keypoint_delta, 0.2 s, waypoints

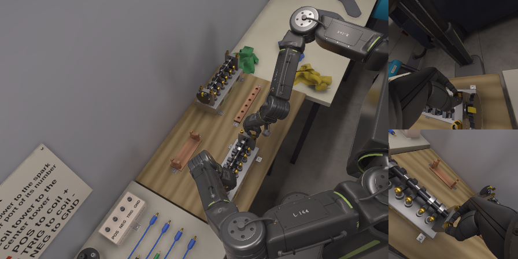R 137 952 588, 18 98 -11, -85 21 49, 2, tips 12 28 104, 14 48 105, 6 37 53, -8 34 48, -18 34 44. L 8 952 369, -20 98 -2, -98 -20 -9, 3, tips 13 -28 104, 13 -48 105, 5 -38 53, -8 -35 47, -18 -35 43. Base. Camera 1108, -8 83 55, 99 10 0

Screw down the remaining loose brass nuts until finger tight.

R508501509475500480494498487t504525489i505475487m500500500r500500501l500500500 L498501487510500531499499514t502476489i505524488m500501501r500500500l500500500 B500500500
